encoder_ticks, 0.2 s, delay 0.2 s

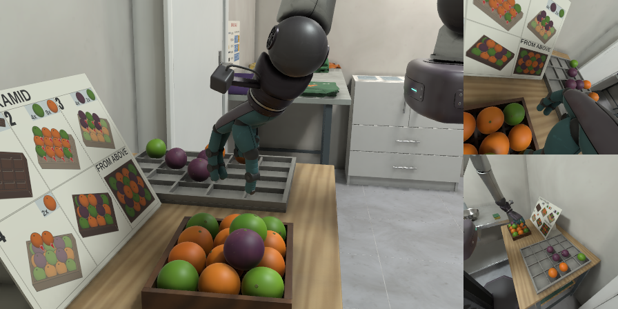R joints -29 47 20 109 106 -55 -33, 435 223 968, 0 0 -100, 74 -68 0, 65, tips 15 7 124, 24 87 126, 7 87 125, -10 40 66, -21 40 59. Torso joints 830. Base. Camera 306 929 1205, 18 -95 -27, -98 -19 1
1717,2588,2278,3287,3253,1427,1673,65,15,7,124,24,87,126,7,87,125,-10,40,66,-21,40,59,830,0,0,2048

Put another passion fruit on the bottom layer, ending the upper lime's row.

1853,2570,2200,3335,3146,1544,1650,65,15,7,124,24,87,126,7,87,125,-10,40,66,-21,39,60,830,0,0,2048
